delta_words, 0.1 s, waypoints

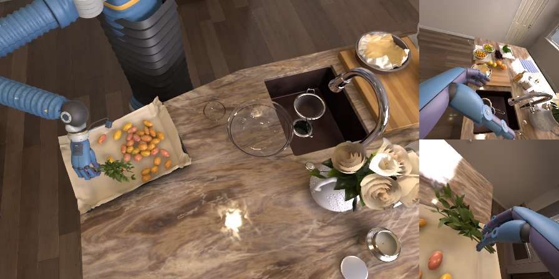R -455 962 333, 0 99 -11, -2 -11 -99, 10, tips 14 23 144, 23 50 142, 6 48 141, -11 47 138. L 310 560 859, 18 59 -79, -85 -32 -43, 116, tips 15 27 139, 23 -111 142, 6 -111 142, -11 -112 137. Camera 2027, -4 91 42, 100 4 0

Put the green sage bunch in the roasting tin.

R left 30 down 22 away 11 ccw 1 close 10t500518499i498490495m499496498r500496498 L right 1 tipaway 0
